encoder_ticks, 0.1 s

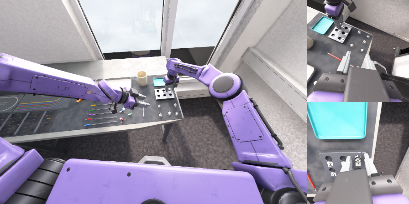R joints 100 0 41 46 -23 -78 33, 639 -84 32, 0 0 -100, 34 -94 0, 38. L joints 156 31 19 137 -138 8 71, 418 70 172, 30 -64 -71, -90 -43 0, 42. Torso joints 738. Camera 121 5 620, 55 4 -83, 6 -100 0
3183,2050,2518,2566,1781,1164,2422,38,3827,2401,2263,3604,474,2133,2852,42,738

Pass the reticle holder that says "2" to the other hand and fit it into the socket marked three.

3186,2051,2518,2570,1781,1165,2423,38,3827,2401,2263,3604,474,2134,2852,42,738
